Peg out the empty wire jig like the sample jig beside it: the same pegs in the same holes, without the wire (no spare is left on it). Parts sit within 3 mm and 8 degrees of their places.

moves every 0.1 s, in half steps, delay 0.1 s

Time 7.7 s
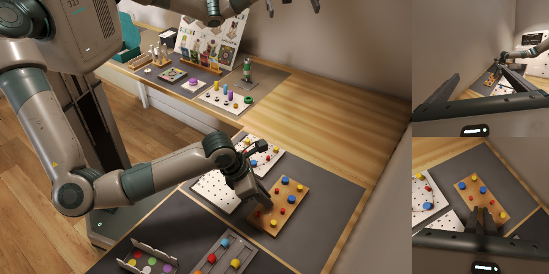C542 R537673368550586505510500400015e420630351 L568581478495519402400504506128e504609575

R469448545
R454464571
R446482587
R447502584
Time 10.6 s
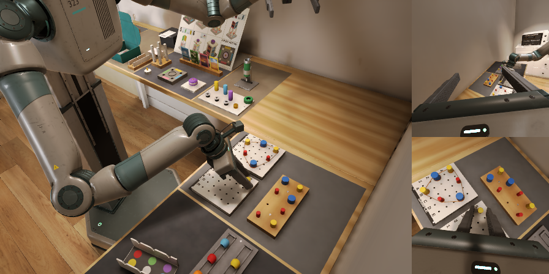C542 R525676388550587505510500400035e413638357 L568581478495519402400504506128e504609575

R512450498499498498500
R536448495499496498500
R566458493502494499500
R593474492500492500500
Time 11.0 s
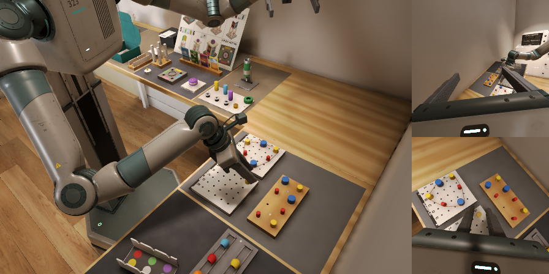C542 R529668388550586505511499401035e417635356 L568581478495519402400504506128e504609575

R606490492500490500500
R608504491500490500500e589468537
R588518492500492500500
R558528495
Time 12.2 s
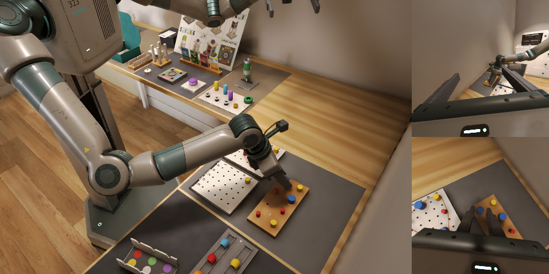C542 R553675386549586509518500402035e437629364 L568581478495519402400504506128e504609575

R497498499502500499464
hold
hold
hold
R497486499
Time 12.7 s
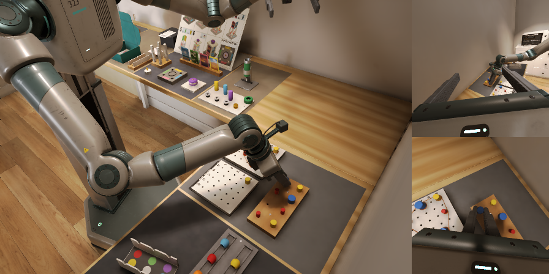C542 R553675386550586509518500402020e436629364 L568581478495519402400504506128e504609575

R496466502
R480448506
R451444514
R418456520
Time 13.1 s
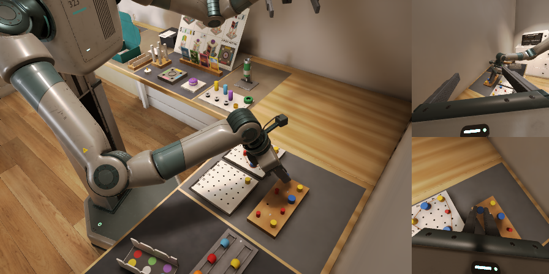C542 R551669387550586509518500402020e437628362 L568581478495519402400504506128e504609575

R394472526
R380486529
R374496531e417534480
R381504530e420532485
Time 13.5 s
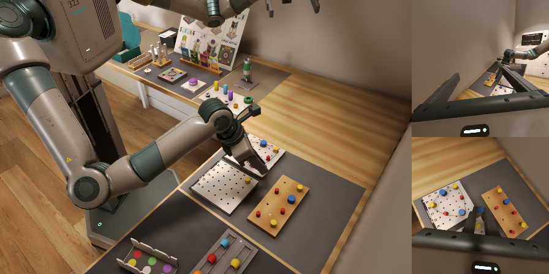C542 R533664392550586509518500402020e426632357 L568581478495519402400504506128e504609575

R394512526e427528490
R420520519
R452526511
R478526505
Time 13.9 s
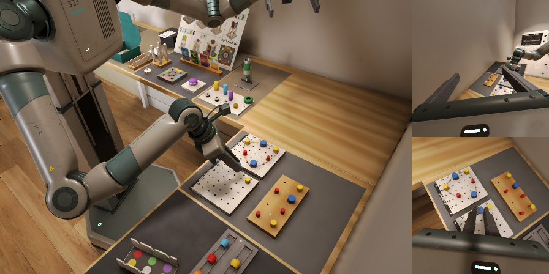C542 R516666396550586509518500402020e412637354 L568581478495519402400504506128e504609575

R494526501
R497520499
hold
hold
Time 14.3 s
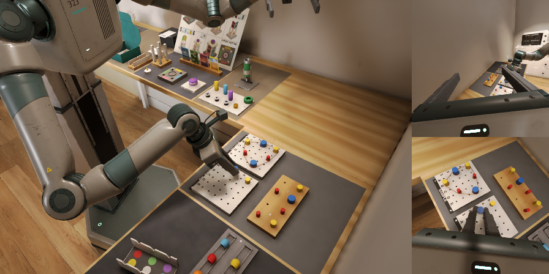C542 R515671396550586510518501402020e408639355 L568581478495519402400504506128e504609575

hold
R498502501
R498506501
R498512501
R497516499
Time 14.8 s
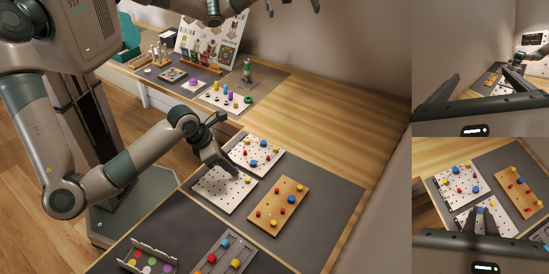C542 R515672397550586510518500402020e408639355 L568581478495519402400504506128e504609575

R497516499
R497516499
hold
hold
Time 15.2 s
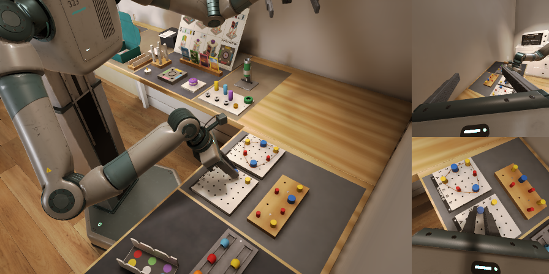C542 R515675397550586509518500402020e407640356 L568581478495519402400504506128e504609575

hold
hold
R497504499500500500516
hold
hold
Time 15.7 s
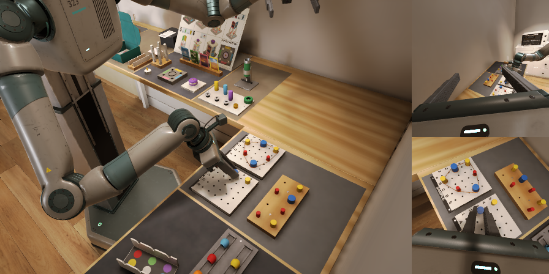C542 R515675397550586509518500402024e407640356 L568581478495519402400504506128e504609575

hold
R498486501
R498466501
R508452494
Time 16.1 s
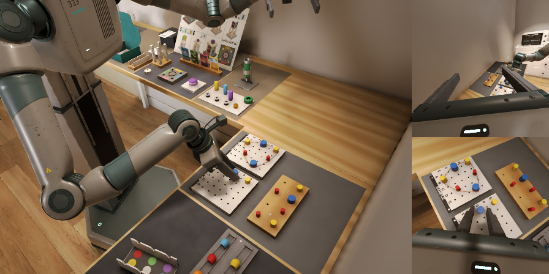C542 R515675397550586509518500402036e407640356 L568581478495519402400504506128e504609575

R525450483500502500500
R550460465500504500500
R572474452500506500500
R587486441500508500500
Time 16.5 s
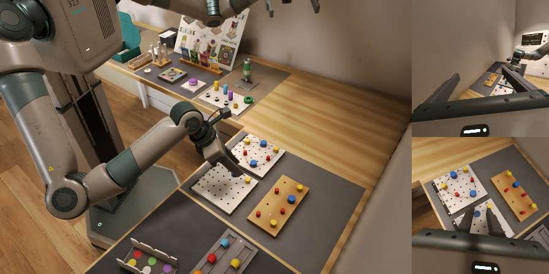C542 R519667394550586509517500401036e412637354 L568581478495519402400504506128e504609575

R594494438500508500500
R592500439500508500500
R586508440500508500500
R567518452499506498500
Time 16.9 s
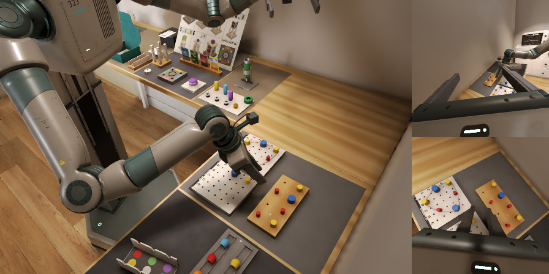C542 R535666384550587507513501401036e424631355 L568581478495519402400504506128e504609575

R542530469
R518536486
R503536494
R498526496
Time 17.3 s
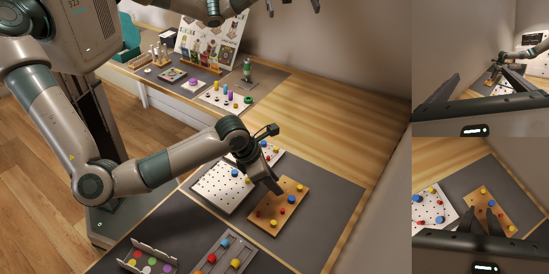C542 R545670377550587505510500401036e429629357 L568581478495519402400504506128e504609575

R497516499
hold
hold
hold
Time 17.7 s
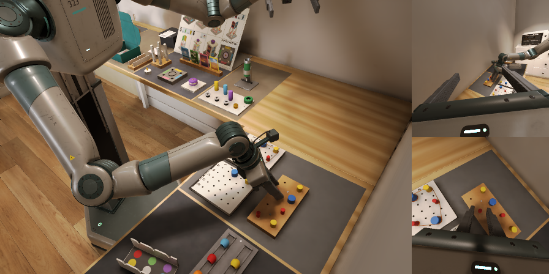C542 R545675377550586505510500401036e428630358 L568581478495519402400504506128e504609575

hold
R497498499500500500464
hold
hold
hold
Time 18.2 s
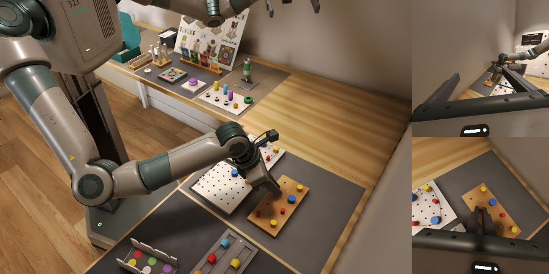C542 R545675377550586505510500400011e429630358 L568581478495519402400504506128e504609575

R496486500
R496466500e507496501
R479448502
R448444504
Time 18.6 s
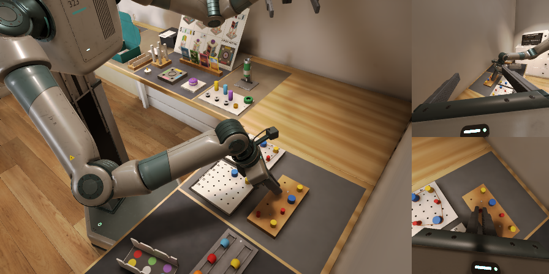C542 R545672377550586505510500401010e429630357 L568581478495519402400504506128e504609575

R414454504
R388474506
R381492505
R388508506
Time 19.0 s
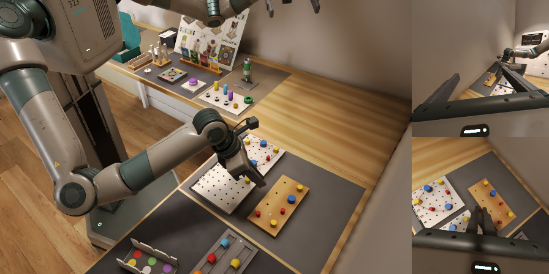C542 R530665378551586505510500400010e420631352 L568581478495519402400504506128e504609575

R416518503
R450524503
R476526501
R491526500
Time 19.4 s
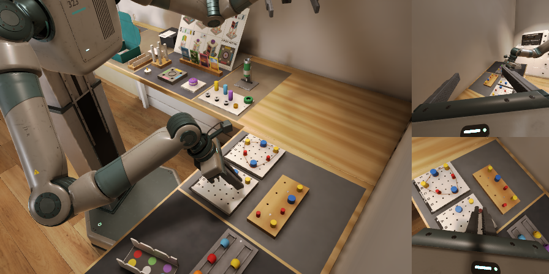C542 R517668379550586505510500400010e406634348 L568581478495519402400504506128e504609575

R497520499
hold
hold
hold
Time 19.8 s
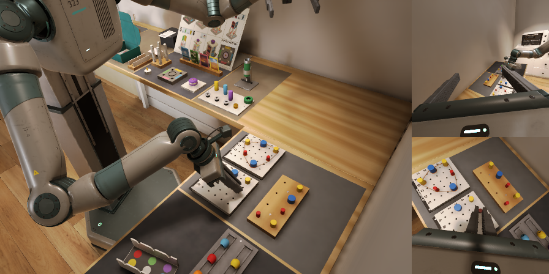C542 R516671379550586505510500400010e405635349 L568581478495519402400504506128e504609575

R498504501
R498508501
R498514501
R498514501
R499516498
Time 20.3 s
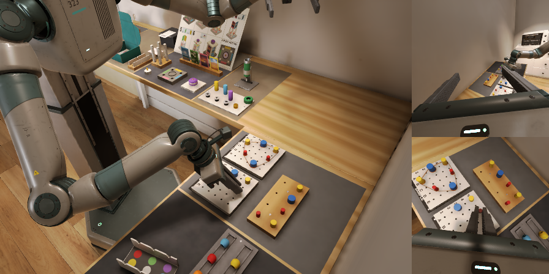C542 R517673379550586505510500400010e404636349 L568581478495519402400504506128e504609575

R497516499
R497510499
hold
hold
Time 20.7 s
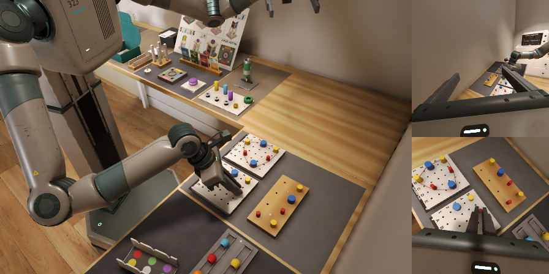C542 R517675379551586505510500400010e404636350 L568581478495519402400504506128e504609575

hold
R498502501500500500525
hold
hold
hold
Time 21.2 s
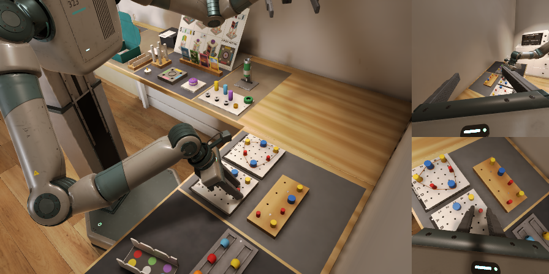C542 R517676379550586505510500401035e404637350 L568581478495519402400504506128e504609575

R497494499
R497478499
R500460496
R511450483
R525454465500502500500
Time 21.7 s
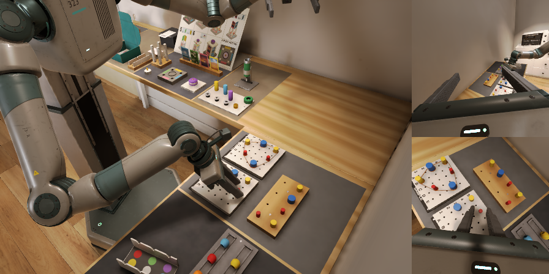C542 R517672379551586505510500400035e404636349 L568581478495519402400504506128e504609575

R543466439501502502500
R556480421501504502500
R566490410501504502500
R566498410
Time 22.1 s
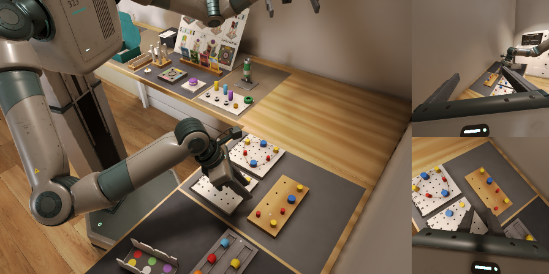C542 R523666370550587505509500400035e410631346 L568581478495519402400504506128e504609575

R563504413498504501500
R553514425e547480507
R538526447e534492514
R520534469500502500500
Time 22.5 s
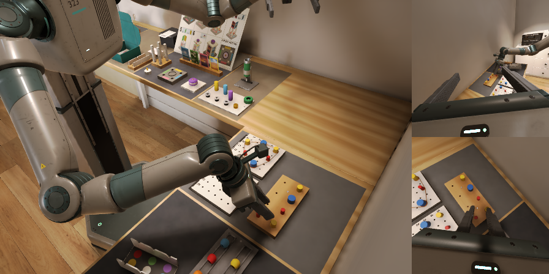C542 R535667355549587504507500400035e419625345 L568581478495519402400504506128e504609575

R505536488
R498532496
R497522499
hold
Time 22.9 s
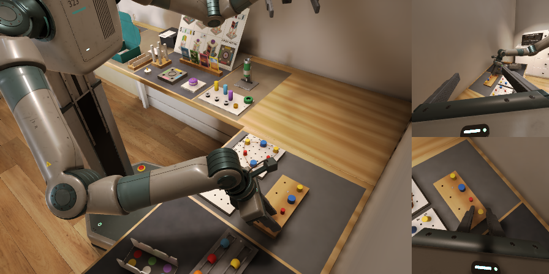C542 R538673351549587503506501400035e420626347 L568581478495519402400504506128e504609575

hold
hold
R496498500500500500464
hold
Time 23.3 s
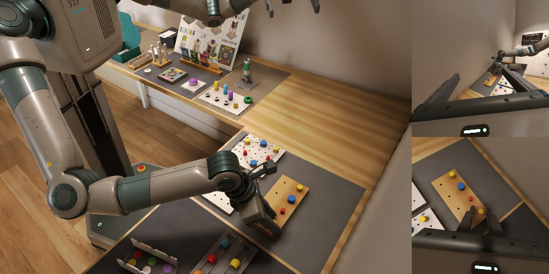C542 R538675351549587503506500400035e420626347 L568581478495519402400504506128e504609575

hold
hold
R498496501
R498478501
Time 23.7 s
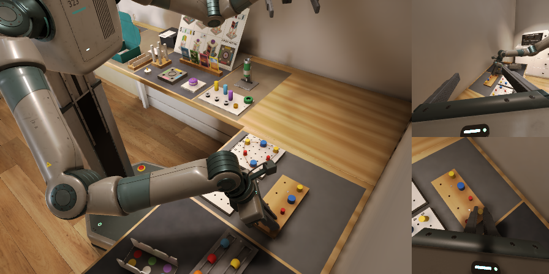C542 R538675351549587503506500400015e420626347 L568581478495519402400504506128e504609575

R494458505
R479444524
R460446550
R444462574
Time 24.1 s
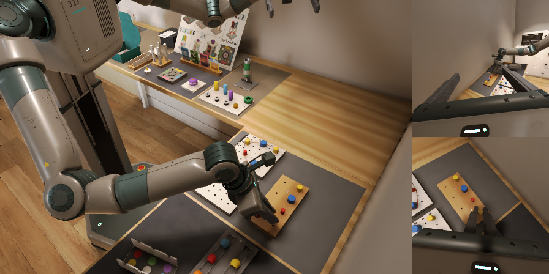C542 R536668353549587503506500400015e420625346 L568581478495519402400504506128e504609575

R432478591
R425492600
R425496602e465538520
R425498602e468540526
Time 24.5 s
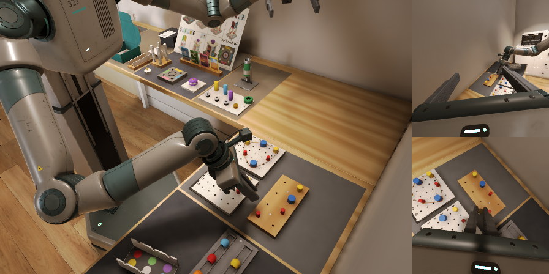C542 R525664369549587503506500400015e413629346 L568581478495519402400504506128e504609575

R425498602
R423500603
R425502602
R432508591
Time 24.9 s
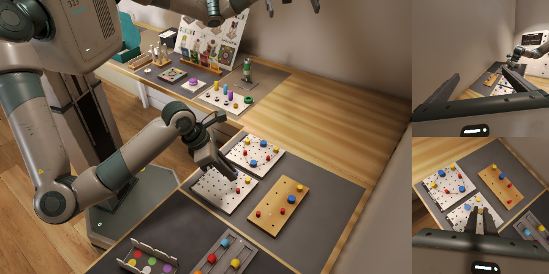C542 R511664387549587503506500400015e407636350 L568581478495519402400504506128e504609575

R445516576
R464520548
R481524524
R492524506
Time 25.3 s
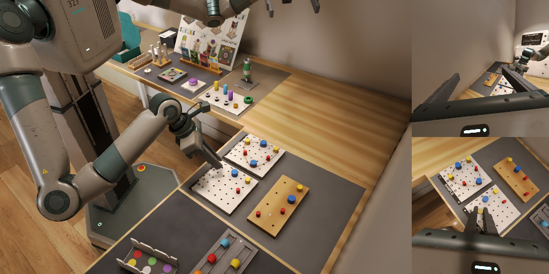C542 R503667400549587503506500400015e404641356 L568581478495519402400504506128e504609575

R496524500
R497516499
hold
hold
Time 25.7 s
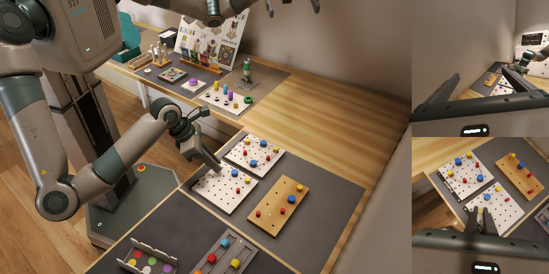C542 R502671400549587503506500400015e401642357 L568581478495519402400504506128e504609575

hold
R497502499
R496506497
R496512497
R497516499
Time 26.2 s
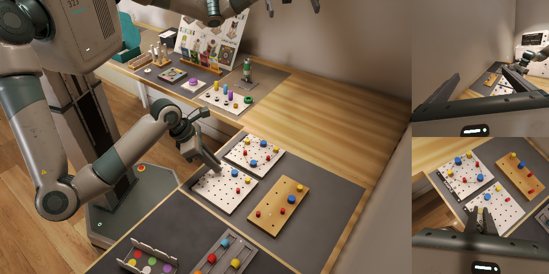C542 R502672400549587503506500400015e401643357 L568581478495519402400504506128e504609575

R497518499
R499516498
R499510498
hold
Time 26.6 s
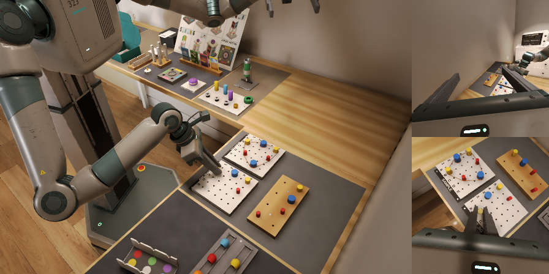C542 R502675400549587503506500400015e400643357 L568581478495519402400504506128e504609575

R497502499
hold
hold
R497502499500500500520
hold
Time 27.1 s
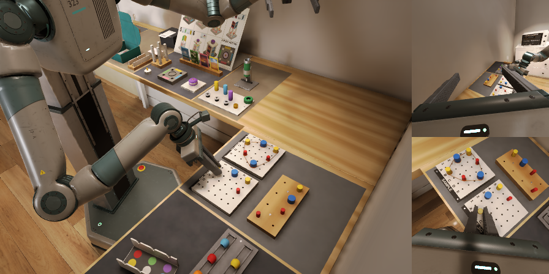C542 R502675400549587503506500400015e399643357 L568581478495519402400504506128e504609575

hold
hold
R498486501
R498466501
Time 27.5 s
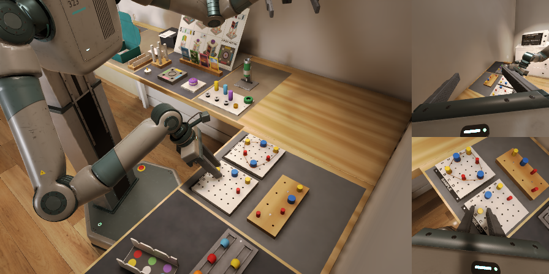C542 R502675400549587503506500400035e399643357 L568581478495519402400504506128e504609575

R511452494
R530452480
R557462466
R581474451
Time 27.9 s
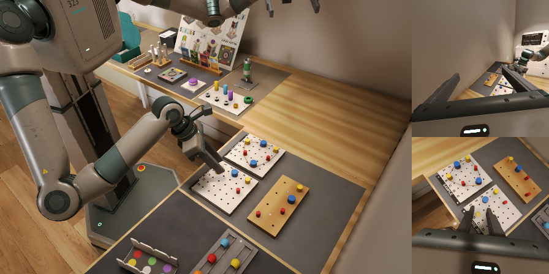C542 R505668398549587503506500400035e403642356 L568581478495519402400504506128e504609575

R594484442
R600492437499500498500
R602496436
R603498438
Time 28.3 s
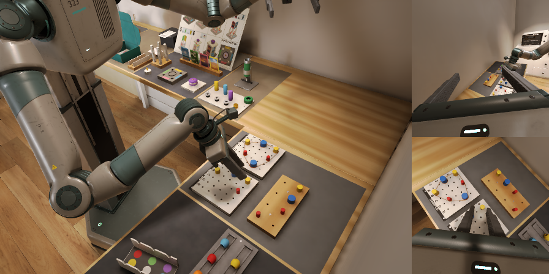C542 R522666388549587503506500400035e414636355 L568581478495519402400504506128e504609575

R603496438500502496500
R603498438e568468514
R599502439e570468518
R594508442e569466520
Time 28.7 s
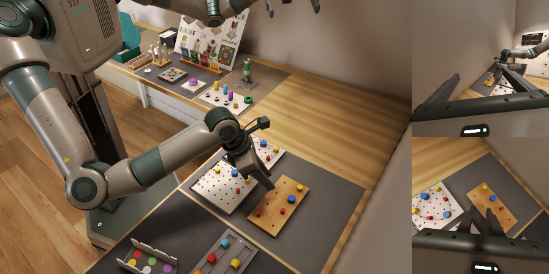C542 R541666377550587503506500400035e426630355 L568581478495519402400504506128e504609575

R574518452
R549528468
R523536484
R506538495
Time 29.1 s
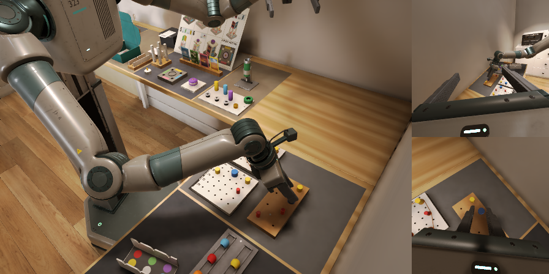C542 R554670370550587503505500400035e436625358 L568581478495519402400504506128e504609575

R499530498
hold
hold
hold
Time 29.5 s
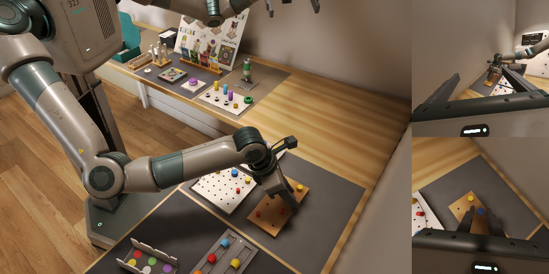C542 R555675370550586503505500400035e436626360 L568581478495519402400504506128e504609575

R497498499
hold
R497498499500500500464
hold
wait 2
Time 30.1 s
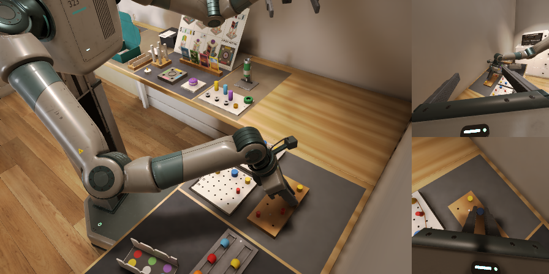C542 R555675369550586503505500400021e436626360 L568581478495519402400504506128e504609575

R497486499
R496466497
R478448498
R449444502
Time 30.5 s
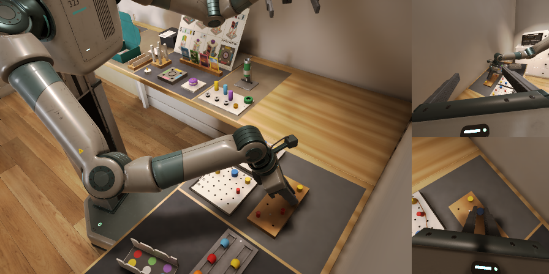C542 R555673369550586503505500400020e436626359 L568581478495519402400504506128e504609575

R417454505
R391472507
R376486508e405530464
R370496511
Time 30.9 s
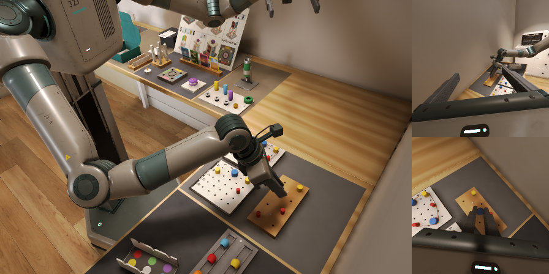C542 R543664370551586502505500400020e427627353 L568581478495519402400504506128e504609575

R369500512
R368502510
R377506510
R389512508
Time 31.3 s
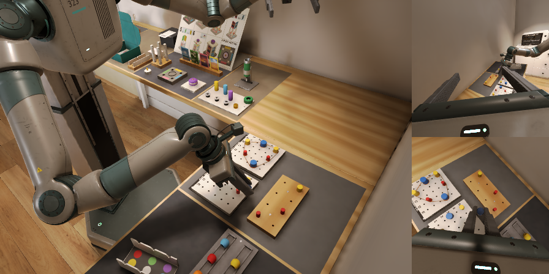C542 R520664372551586502505500400020e408632346 L568581478495519402400504506128e504609575

R418520507
R450524503
R479526502
R494526501
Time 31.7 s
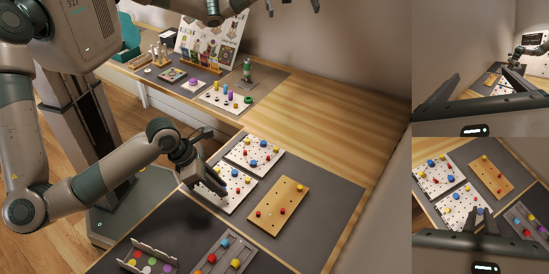C542 R505667373550586503505500400020e394633343 L568581478495519402400504506128e504609575

R498520501
hold
hold
hold
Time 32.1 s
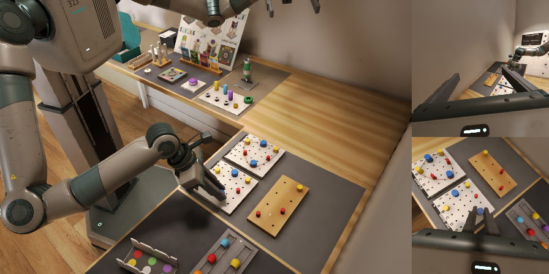C542 R504671373550586503505500400020e392634344 L568581478495519402400504506128e504609575

hold
R497504499
R497508499
R496514502
R496516502
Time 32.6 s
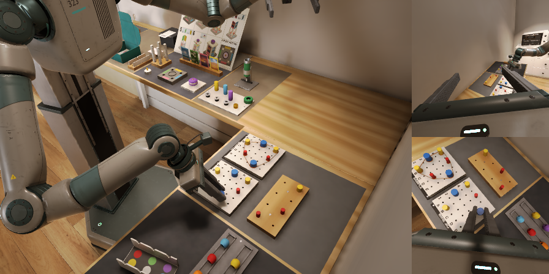C542 R504672373550586503505500400020e392634344 L568581478495519402400504506128e504609575

R498516501
R497516499
R497510499
hold
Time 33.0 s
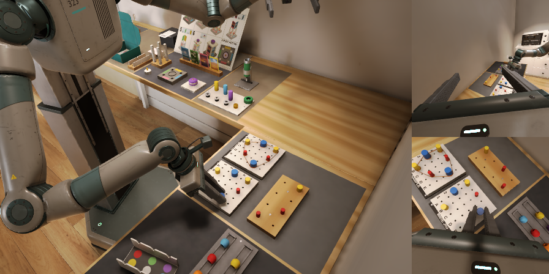C542 R504675374550586503505500400020e391635345 L568581478495519402400504506128e504609575

hold
R497500499500500500515
hold
hold
hold
